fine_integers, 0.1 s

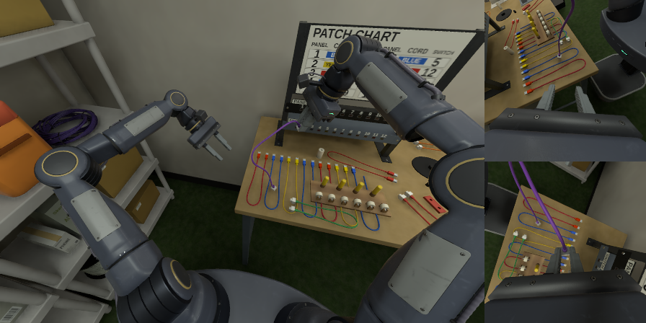R 557 -60 253, 12 30 -95, 88 41 24, 16. L 488 186 144, -11 -70 -71, -86 42 -28, 40. Base. Camera 51 18 593, 66 15 -73, 22 -97 0
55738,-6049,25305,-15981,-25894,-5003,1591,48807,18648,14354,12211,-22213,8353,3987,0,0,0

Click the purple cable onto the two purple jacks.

53765,-2833,28347,-16905,-22860,-6828,0,48788,18685,14373,12246,-22190,8360,3987,-3,9,-1
